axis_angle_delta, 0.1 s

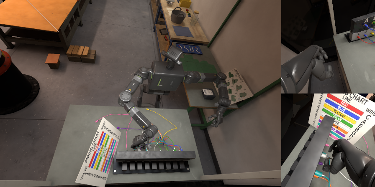R 614 -244 1010, 34 21 -92, -5 -97 -24, 15, tips 17 25 107, 17 68 108, 7 43 70, -10 41 62, -22 40 55. L 401 404 1053, 6 -35 -93, -98 -18 0, 15, tips 17 -26 106, 17 -67 108, 7 -44 74, -10 -41 66, -22 -40 59. Base. Camera 818 -396 2057, -56 14 -81, 3 99 15

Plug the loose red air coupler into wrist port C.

right position: -2.8 -0.1 2.1; rotation: -0.36 0.02 0.93 5.7; gripper: 1.5; thumb: 0.0 0.1 0.0; index: 0.0 0.1 0.0; middle: 0.0 0.1 0.3; ring: 0.0 0.0 0.2; little: 0.0 0.0 0.1
left position: 0.0 0.0 0.1; rotation: 0.92 -0.39 -0.04 0.1; gripper: 1.5; thumb: 0.0 0.0 0.0; index: 0.0 0.0 0.0; middle: 0.0 0.0 -0.1; ring: 0.0 0.0 0.0; little: 0.0 0.0 0.0
base: 0.0 0.0 0.0
